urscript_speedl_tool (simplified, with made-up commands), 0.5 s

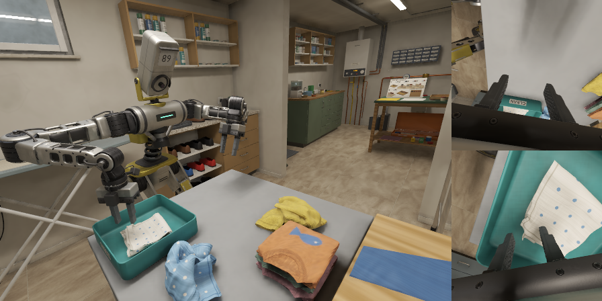R -357 399 569, 0 100 0, 100 0 -8, 42. L -11 289 854, -24 94 -24, 71 0 -70, 60. Base. Camera 460, -2 31 95, 100 7 0

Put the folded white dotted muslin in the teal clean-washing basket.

right: speedl(in_tool([-0.001, -0.003, -0.030, 0.00, 0.00, 0.00]), a=5)
right: rq_move(158)
left: speedl(in_tool([0.000, 0.000, 0.000, 0.00, 0.00, 0.00]), a=5)
left: rq_move(116)
set_base([0.000, 0.000, 0.000])
